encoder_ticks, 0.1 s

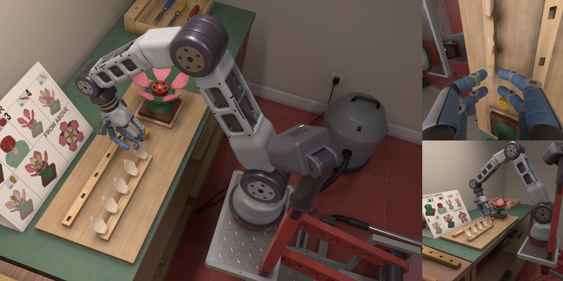R joints 6 28 105 -1 72 -2, 725 -46 114, -43 2 -90, 90 -4 -43, 17, tips 18 -16 146, 18 17 146, -18 16 147, -18 -17 147. Torso joints 352. Base. Camera 356 687 1147, 11 -62 -78, -96 -28 9
2111,2363,3248,2036,2871,2021,17,18,-16,146,18,17,146,-18,16,147,-18,-17,147,352,0,0,2048

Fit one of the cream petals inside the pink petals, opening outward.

2111,2367,3255,2035,2861,2021,17,18,-16,146,18,17,146,-18,16,147,-18,-17,147,352,0,0,2048
